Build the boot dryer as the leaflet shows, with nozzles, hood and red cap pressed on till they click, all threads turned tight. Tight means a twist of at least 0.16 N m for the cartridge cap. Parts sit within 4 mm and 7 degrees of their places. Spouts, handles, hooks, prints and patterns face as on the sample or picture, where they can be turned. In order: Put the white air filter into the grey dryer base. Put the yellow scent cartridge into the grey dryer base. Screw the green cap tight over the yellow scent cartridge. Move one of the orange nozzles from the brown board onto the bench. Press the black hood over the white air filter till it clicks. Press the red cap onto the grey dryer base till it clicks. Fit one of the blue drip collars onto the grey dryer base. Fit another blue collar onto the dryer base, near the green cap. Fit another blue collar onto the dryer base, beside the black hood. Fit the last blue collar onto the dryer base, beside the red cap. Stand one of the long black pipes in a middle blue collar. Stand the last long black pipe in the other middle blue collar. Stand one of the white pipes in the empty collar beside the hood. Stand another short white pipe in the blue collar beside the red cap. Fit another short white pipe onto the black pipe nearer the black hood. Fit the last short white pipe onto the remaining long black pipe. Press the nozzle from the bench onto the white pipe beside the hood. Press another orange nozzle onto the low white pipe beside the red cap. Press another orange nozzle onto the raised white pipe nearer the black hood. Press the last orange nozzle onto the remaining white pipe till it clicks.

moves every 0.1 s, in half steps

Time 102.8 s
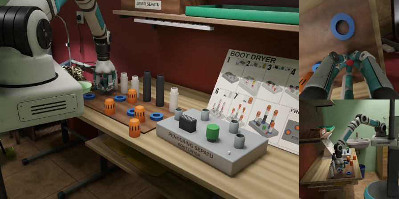C522 R446614570500600500550500586014t500487646i515494645m510514646r491512646l487497645e436489491

R544470421501504498500
R550468410
R551470406500502500500
R553472405500504500500
R556474405
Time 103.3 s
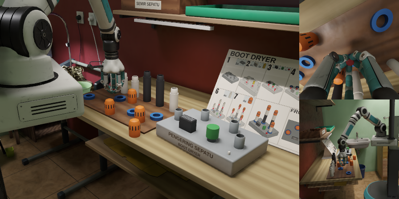C522 R461606547500600501553499585014t500487646i515494645m510514646r491512646l487497645e443470479

R558476406
R561478408498504499500
R563480410
R563482410498504499500t500528479i465516468m475466463r525467463l537508466
R563482410
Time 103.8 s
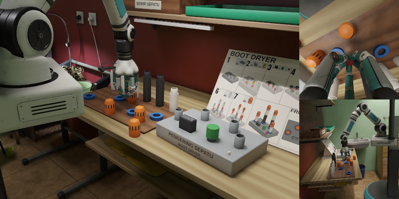C522 R477601523501600501556499583014t500487646i515495645m510514646r491512646l487497645e451459466

R565484409500502500500
R565484409500504500500
R565484409
R564484411498502499500
R564486411498504499500
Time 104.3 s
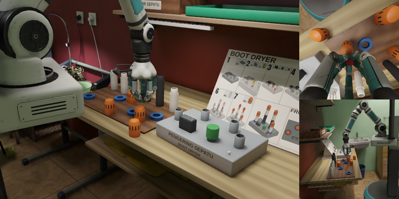C522 R495598499500600501558499582014t500487646i515495645m510514646r491512646l488496645e458452452

R564486411
R565486409500502500500
R565486409500504500500r527468463l537510466
R564486408
R563486410498504499500
